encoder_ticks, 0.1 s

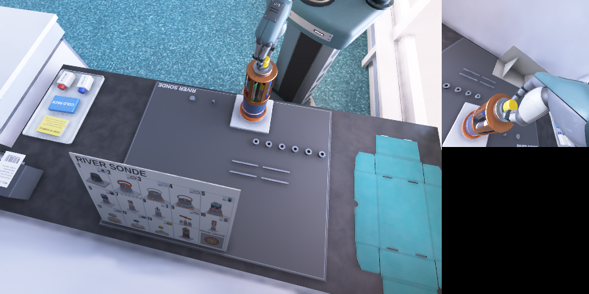R joints -13 -7 133 17 0, 461 112 301, 0 0 -100, 97 24 0, 15, tips 17 26 125, 15 66 126, 6 45 70. Torso joints 612. Base. Camera 823 347 732, -23 -28 -93, -74 68 -2
1895,1964,3564,2243,2045,15,17,26,125,15,66,126,6,45,70,612,0,0,2048

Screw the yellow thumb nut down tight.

1895,1964,3563,2244,2046,18,10,24,125,22,68,126,6,44,70,612,0,0,2048
